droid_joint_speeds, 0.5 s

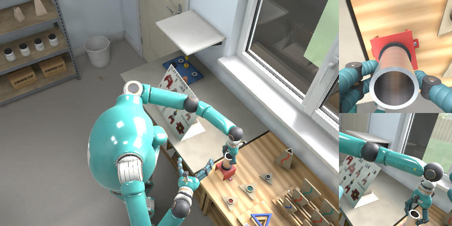R joints 14 51 43 133 126 -70 52, 307 -238 445, 37 93 -7, 89 -34 29, 126, tips 0 -75 146, 12 74 147, -12 74 147. L joints 94 9 -59 49 -107 96 -22, 538 -68 165, 1 0 -100, 20 -98 0, 40, tips 0 29 145, 12 -28 147, -12 -28 146. Torso joints 479. Base. Camera 125 -933 1665, 6 63 -78, 100 -8 1

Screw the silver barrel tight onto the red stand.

[0.00, 0.00, 0.01, 0.00, 0.00, 0.00, 0.00, 0.00, 0.000, 0.000, 0.000, 0.000, 0.000, 0.000, 0.000, 0.000, 0.000, 0.04, 0.04, -0.10, 0.05, 0.09, -0.04, -2.04, 0.80, 0.000, 0.000, 0.000, 0.000, 0.000, 0.000, 0.000, 0.000, 0.000, -0.002, 0.000, 0.000, 0.000]
